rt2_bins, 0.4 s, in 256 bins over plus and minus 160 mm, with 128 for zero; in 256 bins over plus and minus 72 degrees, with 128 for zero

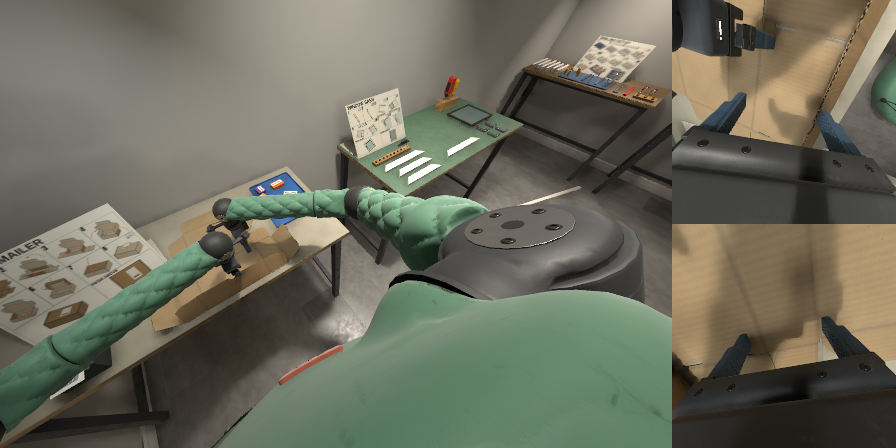R 803 -56 15, 0 0 -100, 100 -2 0, 99. L 674 16 101, 34 -1 -94, -94 2 -34, 100. Base. Camera 123 -46 844, 49 -37 -79, -60 -80 0

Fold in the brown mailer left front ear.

0 128 128 128 128 128 128 25 117 128 147 128 131 128 23 128 128 128
